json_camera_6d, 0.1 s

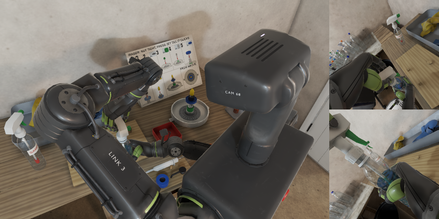R -175 188 892, -74 54 -40, -67 -50 55, 13, tips 15 28 121, 20 60 123, 4 52 124, -12 61 121, -27 87 109. L -156 41 798, -3 69 72, 94 -22 26, 22, tips 19 -27 124, 22 -65 126, 4 -63 125, -11 -61 121, -27 -60 109. Base. Camera 1694, 1 -73 -68
{"right": {"position": [-0.175, 0.188, 0.892], "rotation": [-0.099, -0.675, -0.731, -0.668, -0.499, 0.552], "gripper": 0.013, "thumb": [0.015, 0.028, 0.121], "index": [0.020, 0.060, 0.123], "middle": [0.004, 0.052, 0.124], "ring": [-0.012, 0.061, 0.121], "little": [-0.027, 0.087, 0.109]}, "left": {"position": [-0.156, 0.041, 0.798], "rotation": [-0.340, -0.687, 0.642, 0.940, -0.225, 0.258], "gripper": 0.022, "thumb": [0.019, -0.027, 0.124], "index": [0.022, -0.065, 0.126], "middle": [0.004, -0.063, 0.125], "ring": [-0.011, -0.061, 0.121], "little": [-0.027, -0.060, 0.109]}, "base": [0.000, 0.000, 0.000]}

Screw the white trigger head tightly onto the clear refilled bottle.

{"right": {"position": [-0.175, 0.188, 0.892], "rotation": [-0.102, -0.673, -0.732, -0.668, -0.499, 0.552], "gripper": 0.000, "thumb": [0.018, 0.054, 0.113], "index": [0.020, 0.045, 0.119], "middle": [0.004, 0.044, 0.121], "ring": [-0.012, 0.059, 0.120], "little": [-0.027, 0.087, 0.109]}, "left": {"position": [-0.156, 0.041, 0.799], "rotation": [-0.341, -0.687, 0.642, 0.940, -0.225, 0.258], "gripper": 0.007, "thumb": [0.019, -0.058, 0.112], "index": [0.020, -0.045, 0.119], "middle": [0.004, -0.054, 0.121], "ring": [-0.012, -0.057, 0.119], "little": [-0.027, -0.059, 0.109]}, "base": [0.000, 0.000, 0.000]}
